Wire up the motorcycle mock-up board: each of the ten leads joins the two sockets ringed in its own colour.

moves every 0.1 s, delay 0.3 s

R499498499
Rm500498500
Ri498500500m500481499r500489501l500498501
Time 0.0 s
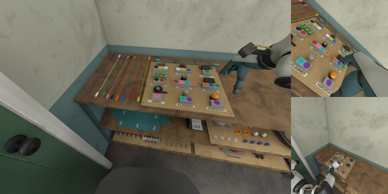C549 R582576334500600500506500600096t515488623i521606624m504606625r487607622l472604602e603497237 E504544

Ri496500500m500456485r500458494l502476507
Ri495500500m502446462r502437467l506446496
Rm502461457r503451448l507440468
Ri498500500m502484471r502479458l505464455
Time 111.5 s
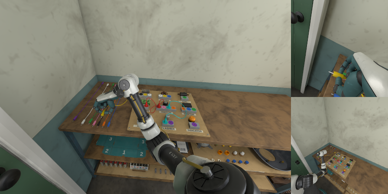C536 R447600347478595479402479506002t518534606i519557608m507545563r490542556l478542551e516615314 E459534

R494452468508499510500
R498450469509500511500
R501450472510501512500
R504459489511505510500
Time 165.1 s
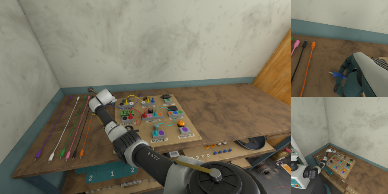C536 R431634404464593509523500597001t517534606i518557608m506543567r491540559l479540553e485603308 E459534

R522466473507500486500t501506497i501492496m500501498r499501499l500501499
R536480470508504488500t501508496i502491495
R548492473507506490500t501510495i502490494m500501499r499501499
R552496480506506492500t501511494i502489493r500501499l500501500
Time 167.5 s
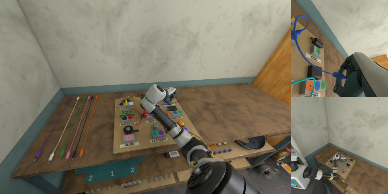C536 R549612388559581503528476593002t517534606i518557608m506545563r490543556l478542551e559615309 E459534

R520516495488504496500
R508523497
R500522498499500500500
R499515499
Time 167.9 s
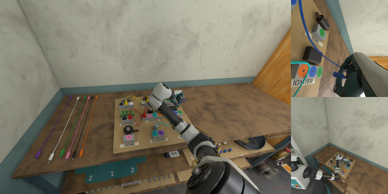C536 R561619386565573480533496594002t517534606i518557608m506545563r490543556l478542551e563611311 E459534

R499508499
R500503499
hold
hold
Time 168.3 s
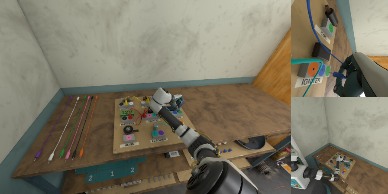C536 R561626386565573480533496594002t517534606i518557608m506545563r490543556l478542551e563613308 E459534

R499503500
R499509501
R499509500500500499500
R499505500
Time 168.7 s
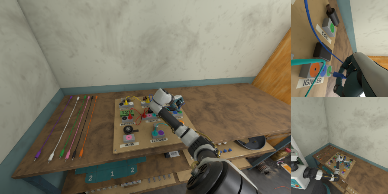C536 R561628386565573480533496594002t517534606i518557608m506545563r490543556l478542551e563614308 E459534

hold
R498501499i501492495
R498501498t502507497i502491495
R497501498t502509496i502490494
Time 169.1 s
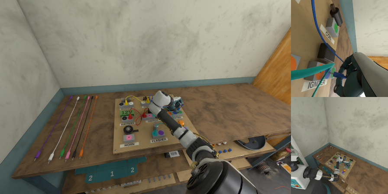C536 R561630387566573480533496594001t517534606i518557608m506545563r490543556l478542551e561615307 E459534

R497501498t502510495i502489493
R496501499t502511495i502488493
R495501499t502513494i503487492
R494501500
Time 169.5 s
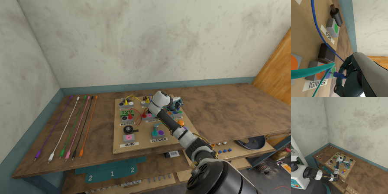C536 R560630387566573480533496594001t517535605i518557608m506545563r490543556l478542551e560616307 E459534

R494500501t503511495i498489494
R494499501t504506497i501493497
R494500500t505508496i501492496
R494500500t505510495i500490494
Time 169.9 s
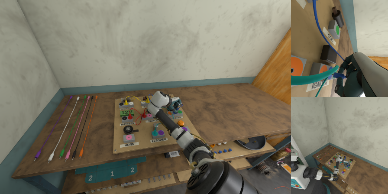C536 R559630387566573480533496594000t514535606i519556607m506545563r490543556l478542551e558617307 E459534

R496500500t504511494i501489493
Rt504512494i502488493
Rt504513493
hold
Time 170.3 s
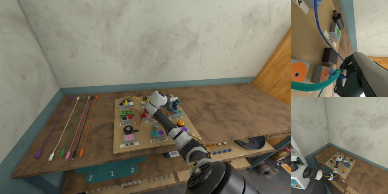C536 R556630388566573480533496594001t516535606i519556607m506545563r490543556l478542551e555618308 E459534

R500499499
R499495499
R500490499
R502488499t504511494i502490494
R505489498t503507497i501493497
